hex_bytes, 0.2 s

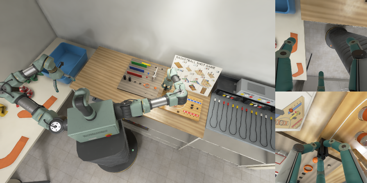R 274 1214 723, -3 100 4, -35 3 -94, 14, tips 0 -11 144, 15 7 145, -15 7 146. L -574 948 611, 0 100 0, 97 0 24, 142, tips 0 82 147, 71 -41 147, -71 -41 147. Base. Camera 1277, 0 87 49, 100 0 0

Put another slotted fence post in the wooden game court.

8057FB845800800800FFF800800800800800800800800800800800800800800800000800800800800800800800800800800800800
